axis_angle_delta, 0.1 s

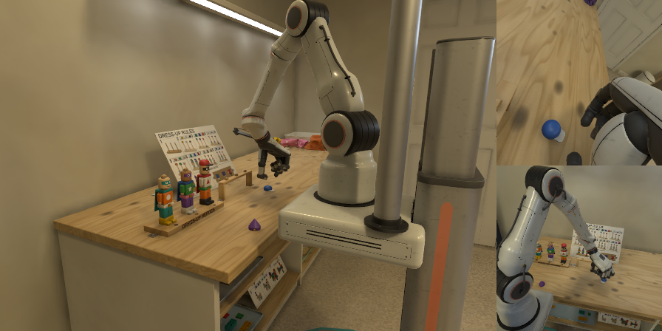R 444 -346 63, 0 1 -100, -29 -96 -1, 29, tips 24 32 155, 23 102 157, 9 62 106, -14 57 94, -30 56 85. Base. Camera -113 870 415, 47 -86 -21, -88 -48 0

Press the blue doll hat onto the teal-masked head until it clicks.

position: 0.3 -1.8 -2.0; rotation: -0.51 0.08 -0.86 1.7; thumb: 0.0 0.0 0.0; middle: 0.0 0.0 0.0; ring: 0.0 0.0 0.0; little: 0.0 0.0 0.0
base: 0.0 0.0 0.0
